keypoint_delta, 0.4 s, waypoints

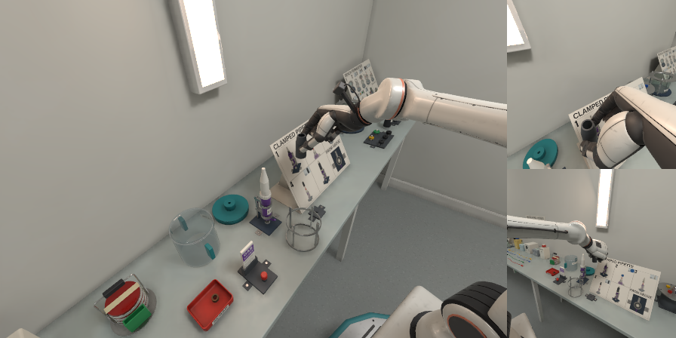R 124 395 632, -63 77 3, 5 0 100, 13, tips 21 43 176, 21 92 178, 10 64 89, -14 61 80, -31 59 72. Base. Camera 702, -5 60 79, 100 9 0

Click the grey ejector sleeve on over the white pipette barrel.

R375478442499498504496498477t506549478i510449475m500500500r500500500l501500501 B500500500
